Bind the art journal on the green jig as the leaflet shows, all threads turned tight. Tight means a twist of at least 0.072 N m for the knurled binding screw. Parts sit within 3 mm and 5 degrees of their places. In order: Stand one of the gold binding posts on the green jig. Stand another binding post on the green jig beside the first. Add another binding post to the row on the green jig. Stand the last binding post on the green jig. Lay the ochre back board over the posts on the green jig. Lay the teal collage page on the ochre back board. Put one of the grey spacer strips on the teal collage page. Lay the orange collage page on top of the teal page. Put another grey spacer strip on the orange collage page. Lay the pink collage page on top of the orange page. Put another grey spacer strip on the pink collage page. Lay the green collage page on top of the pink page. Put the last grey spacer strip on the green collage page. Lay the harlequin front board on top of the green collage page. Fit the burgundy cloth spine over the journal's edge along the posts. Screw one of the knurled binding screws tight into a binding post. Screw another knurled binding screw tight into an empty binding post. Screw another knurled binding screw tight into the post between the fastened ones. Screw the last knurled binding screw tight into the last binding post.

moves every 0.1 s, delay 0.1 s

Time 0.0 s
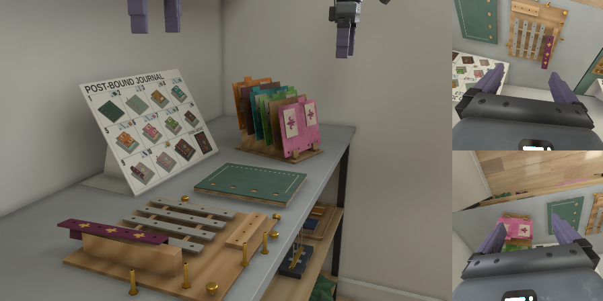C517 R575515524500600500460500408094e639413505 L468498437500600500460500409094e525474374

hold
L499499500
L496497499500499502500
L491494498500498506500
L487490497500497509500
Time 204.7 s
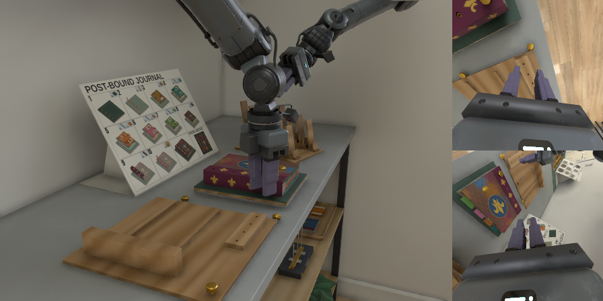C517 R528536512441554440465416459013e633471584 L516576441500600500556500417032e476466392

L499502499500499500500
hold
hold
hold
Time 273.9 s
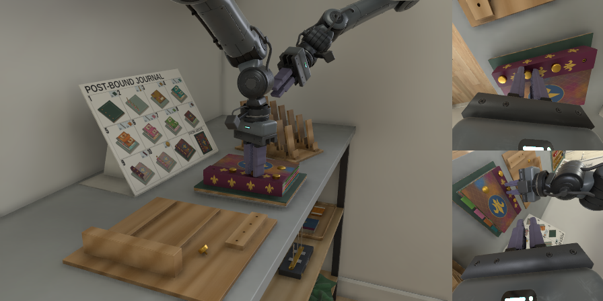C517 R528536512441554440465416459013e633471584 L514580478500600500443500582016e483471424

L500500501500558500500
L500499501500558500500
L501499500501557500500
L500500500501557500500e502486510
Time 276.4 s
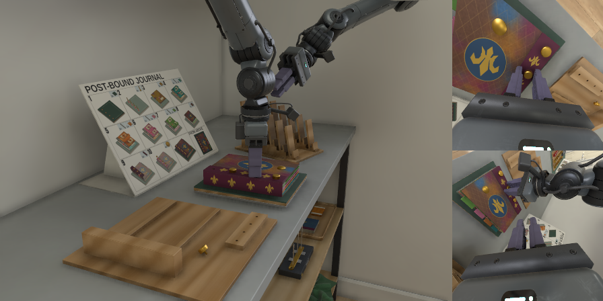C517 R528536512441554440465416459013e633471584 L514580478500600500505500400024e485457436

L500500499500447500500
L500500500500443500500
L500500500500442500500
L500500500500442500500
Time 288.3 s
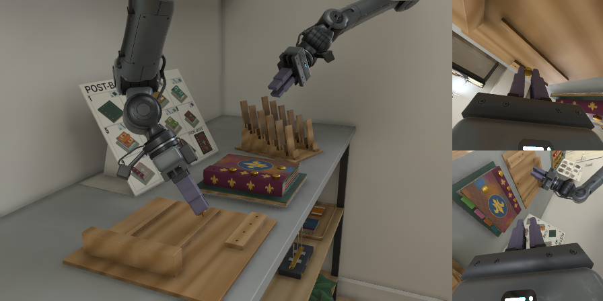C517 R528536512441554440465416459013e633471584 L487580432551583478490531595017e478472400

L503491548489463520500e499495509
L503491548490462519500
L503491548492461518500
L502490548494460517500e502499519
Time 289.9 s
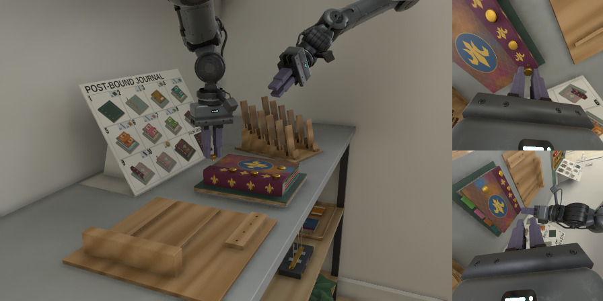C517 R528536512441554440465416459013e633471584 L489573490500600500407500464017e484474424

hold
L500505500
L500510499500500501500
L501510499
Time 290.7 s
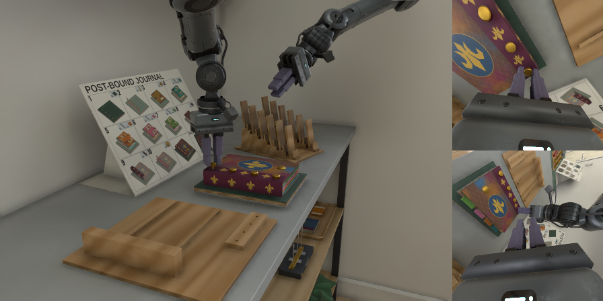C517 R528536512441554440465416459013e633471584 L489578490499600500407499464017e486476425

L501502499
hold
L501500500
L501502501
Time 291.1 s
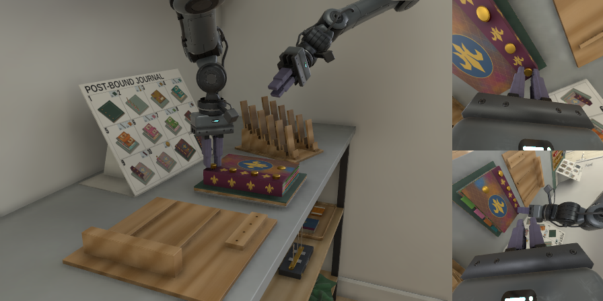C517 R528536512441554440465416459013e633471584 L489579490499600500407499464017e486477425

L500503501500500499500
hold
hold
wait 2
L501503500501514500500
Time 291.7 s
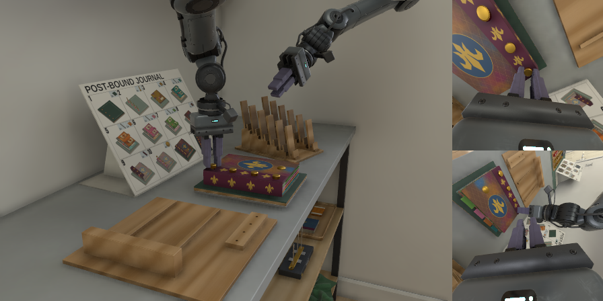C517 R528536512441554440465416459013e633471584 L489579490500600500407500464017e486477425

L502502500501529500500
L502502500500543500500
L503503500500553500500e498484511
L503502499500557500500
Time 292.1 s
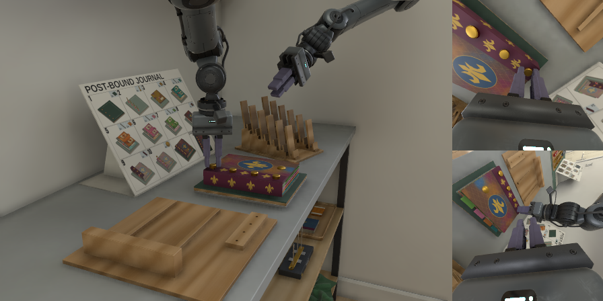C517 R528536512441554440465416459013e633471584 L489579490500600500400500503017e485474426

L503502499500557500500
L502502498500557500500e500484512
L502502498500558500500
L501502498500558500500e500487507
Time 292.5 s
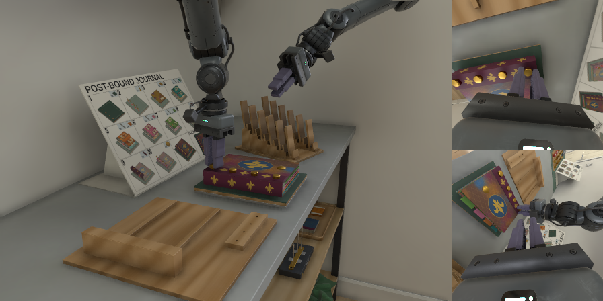C517 R528536512441554440465416459013e633471584 L490579490500600500438500578017e484466430

L501502497500557500500e500495503
L501502497500557500500e500497501
L500502497500558500500e500498501
L499502497500558500500e499499499
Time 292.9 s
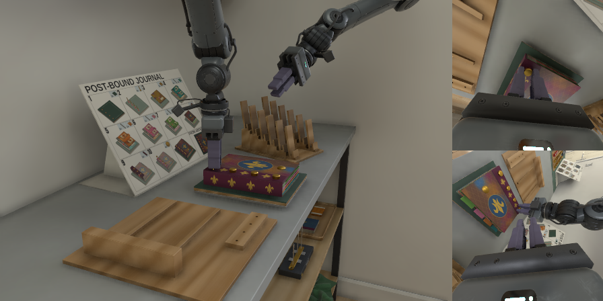C517 R528536512441554440465416459013e633471584 L490579489500600500520500598017e484462432

L499502498500558499500e499500498
L499502498500557499500
L498502498500557500500
L498502499500558500500e502492506
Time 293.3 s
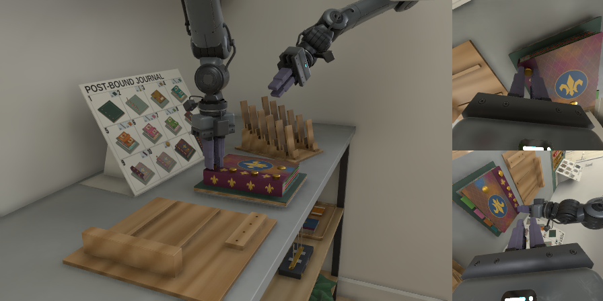C517 R528536512441554440465416459013e633471584 L490579488500600500589500547017e484460433

L498502499500558500500e501499502
L498502500500557500500e500504499
L498502501500557500500e500504499
L498502501500558500500e501502502
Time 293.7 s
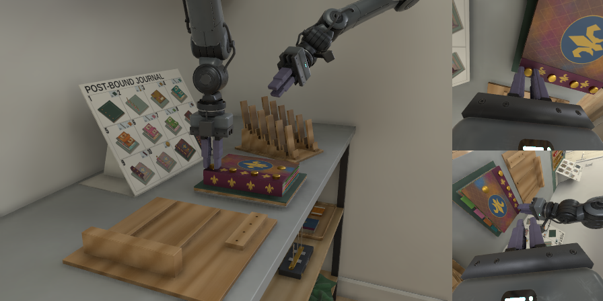C517 R528536512441554440465416459013e633471584 L489579488500600500592500461017e484458434

L499502501500555500510e502499504
L499502501500544500507
L499502501500531500500
L500501501500516500500
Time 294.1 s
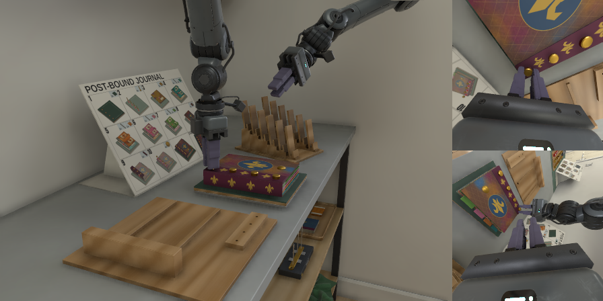C517 R528536512441554440465416459013e633471584 L488579488500600500532500405027e485456437

L500500501500505501500
hold
L500500500
hold
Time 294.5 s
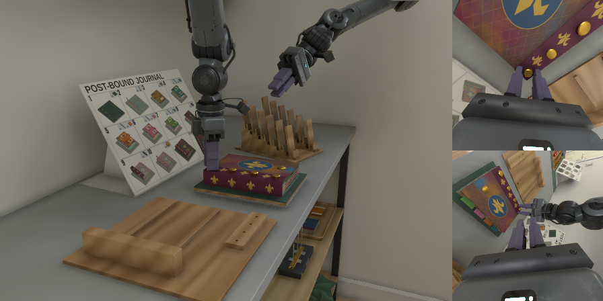C517 R528536512441554440465416459013e633471584 L488580489500600500523500403024e486456437

hold
L500500499500486500500
L501500499500470500500
L502500499500457500500e495518484
L502500499500448500500e495526479
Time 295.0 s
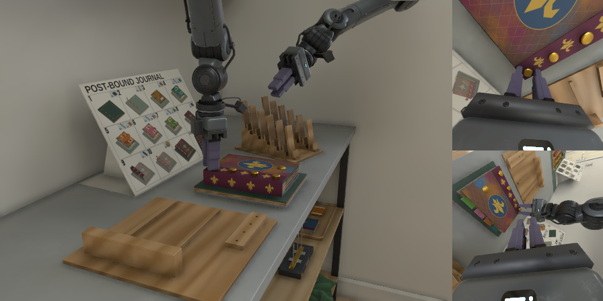C517 R528536512441554440465416459013e633471584 L488579488500600500552500415024e484460433

L501501499500444500500
L501500500500444500500
L502500501500444500500
L502500501500443500500
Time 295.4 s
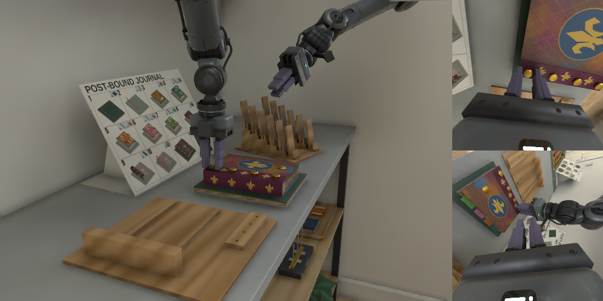C517 R528536512441554440465416459013e633471584 L489579488500600500596500473024e484468428

L501501500500443500500
L501501501500443500500e503512494
L500500501500443500500
L500500501500443500500
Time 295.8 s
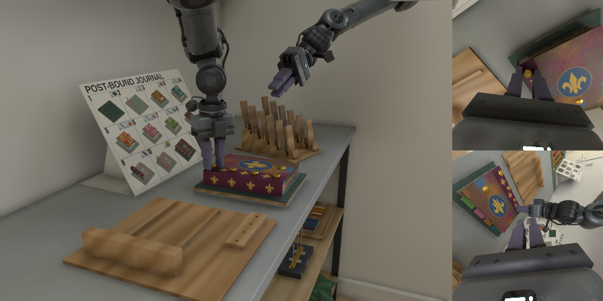C517 R528536512441554440465416459013e633471584 L490580489500600500582500557024e485475424

L500501501500443501500
L500500501500443500500
L499500500500444500500
L499500499499443500500
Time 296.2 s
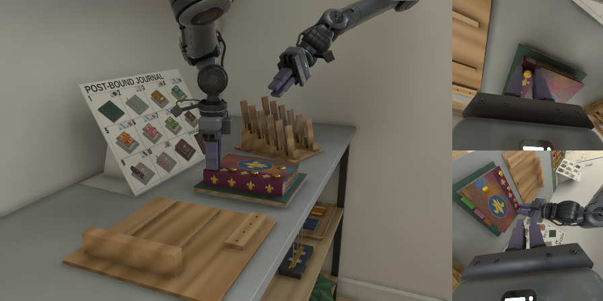C517 R528536512441554440465416459013e633471584 L490579489500600501509499600024e487482421

L500500500500443500500
L500500501500443500500e504508498
L500501500500443500500e501501501
L500500501500443500500e500499501
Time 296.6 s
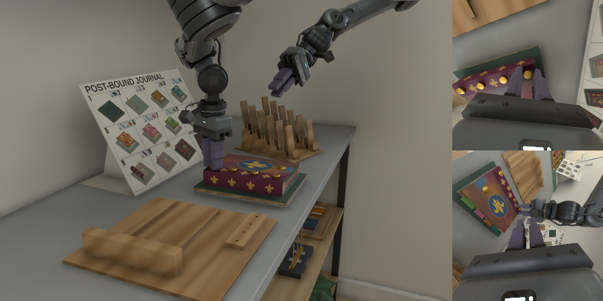C517 R528536512441554440465416459013e633471584 L489580489500600500429500570024e490488420

L500500500500443500500e500500500
L500500500500443500500e499499501
L500500500500443500500e500501500
L500499500500443500500e501501500
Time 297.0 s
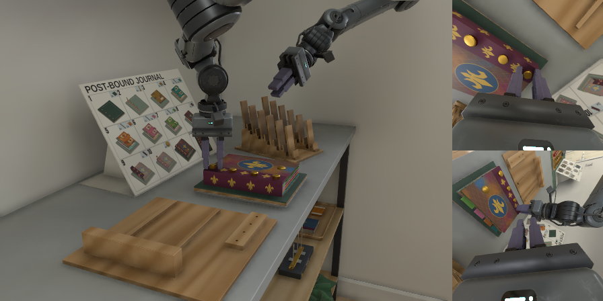C517 R528536512441554440465416459013e633471584 L489580489500600500400500490024e490487420

L500500499500443500500e500499501
L500500500500445500487e501501500
L500500500500456500500
L500500500500473500500
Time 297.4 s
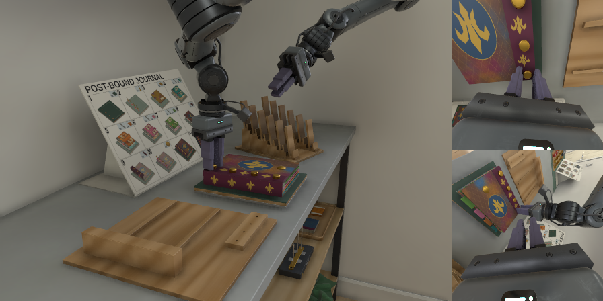C517 R528536512441554440465416459013e633471584 L489579489500600500443500418024e490488420

L500500500500498500500
L500500500500523500500
L500500500500542500500
L500500500500552500500e492485504
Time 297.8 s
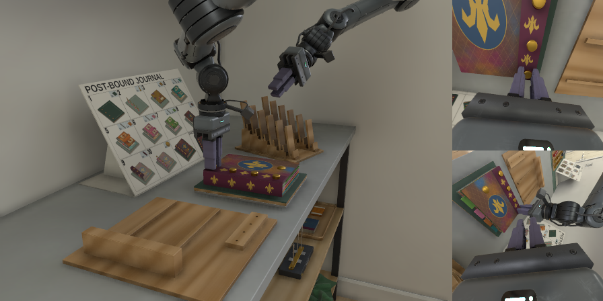C517 R528536512441554440465416459013e633471584 L489579489500600500449500414016e490488420

L500500500500556500500
L500500500500557500500
L500500500500557500500
L500500500500557500500e494482508
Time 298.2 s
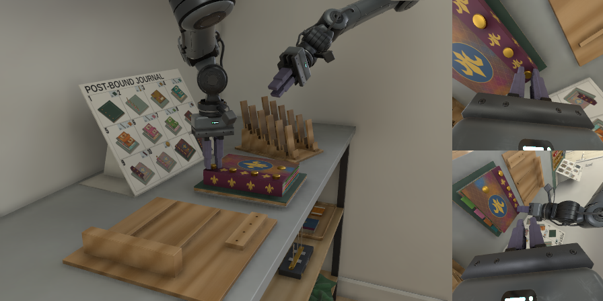C517 R528536512441554440465416459013e633471584 L489579489500600500402500481016e487482421

L500500500500557500500
L501500500500557500500
L501500500500557500500
L500500500500557500500
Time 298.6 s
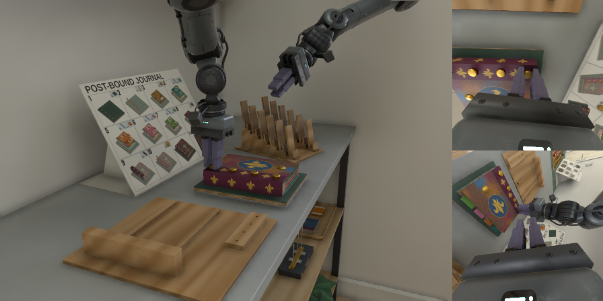C517 R528536512441554440465416459013e633471584 L489579489500600500423500563016e485475425

L500500500500557500500e498482511
L500500500500557500500
L500500500500557500500
L500500500500557500500
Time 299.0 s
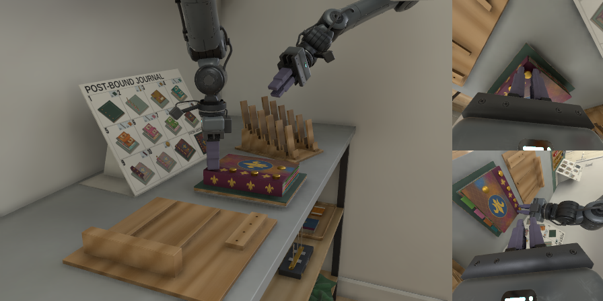C517 R528536512441554440465416459013e633471584 L489580489500600500500500600016e484467429

L500500500500557500500e501488508
L500500500500557500500e501495504
L500500500500556500500e500500499
L500500500500556500500e500501499
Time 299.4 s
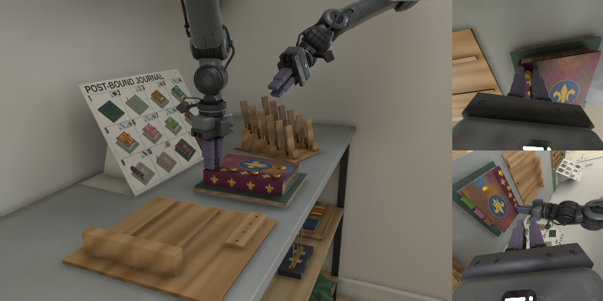C517 R528536512441554440465416459013e633471584 L489580489500600500577500564016e485462433

L500500500500557500500e500500499
L500500500500557500500e500497501
L500500500500557500500
L500500500500557499500e502490508
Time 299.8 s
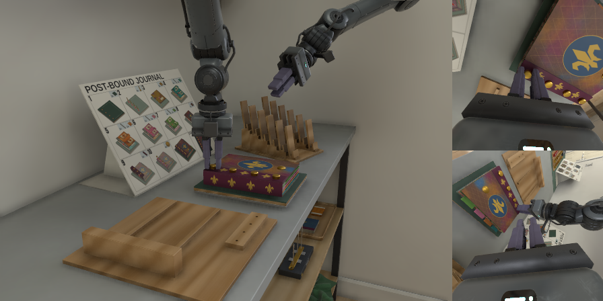C517 R528536512441554440465416459013e633471584 L489580489500600500598500482016e485462433

L500500500500557499500e501496504
L500500500500555500510e501496503
L500500500500544500508
L500500500500530500500
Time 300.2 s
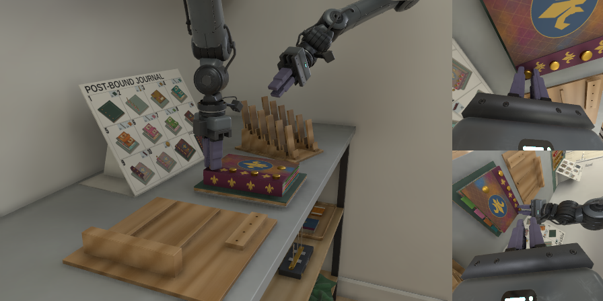C517 R528536512441554440465416459013e633471584 L489580489500600500550500413016e485459435

L500500500500515500500
L501500500500505500500
hold
L500500500
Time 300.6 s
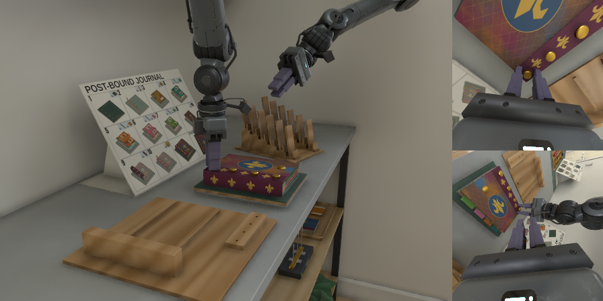C517 R528536512441554440465416459013e633471584 L489580489500600500523500403024e486456437

hold
hold
L500500500500486500500
L500500500500470500500
L500501500500457500500e496521485
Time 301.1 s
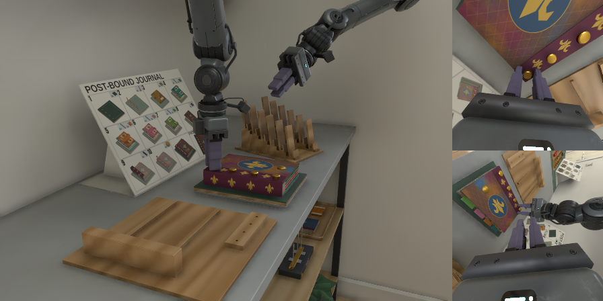C517 R528536512441554440465416459013e633471584 L489580489500600500538500407024e486457436

L500500500500448500500
L500500499500444500500
L500500500500443500500
L500501500500443500500
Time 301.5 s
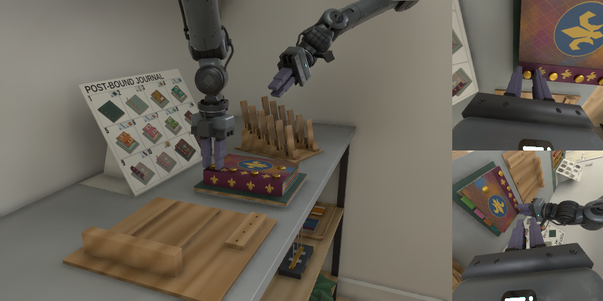C517 R528536512441554440465416459013e633471584 L489580489500600500593500462024e484466430

L500500500500443500500
L500500500500443500500
L499500500500443500500
L500500500500443501500
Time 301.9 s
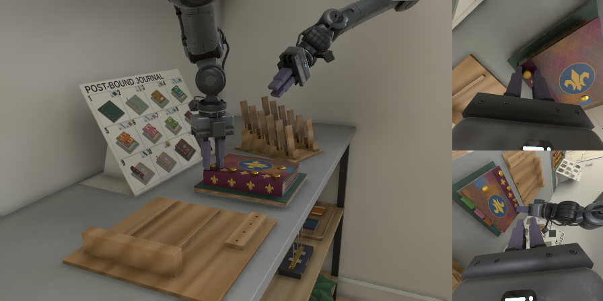C517 R528536512441554440465416459013e633471584 L489580489501600500582499557024e485476424

L500500500500443501500e504513495
L501501501500444500500
L500500501500443500500
L500500500500443500500
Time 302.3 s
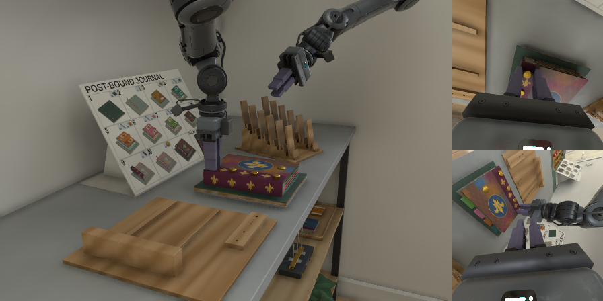C517 R528536512441554440465416459013e633471584 L489580489500600500520500598024e487481422

L500500500500443500500
L500500500500443500500
L500501500500444500500e504508498
L500501499500444500500e500500500
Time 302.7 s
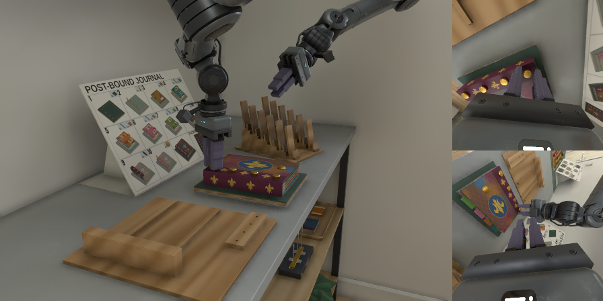C517 R528536512441554440465416459013e633471584 L489580489500600500437500577024e490487420

L499500500500443500500e498497501
L499499500500443500500e500501500
L500499500500443500500e501501500
L501500500500443500500e500499501
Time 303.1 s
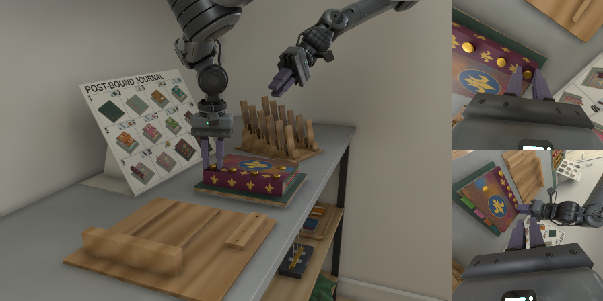C517 R528536512441554440465416459013e633471584 L489580489500600500400500501024e490488420

L500500500500443500500e500500501
L500500500500443500500e499499500
L500500500500445500486
L500500501500456500500
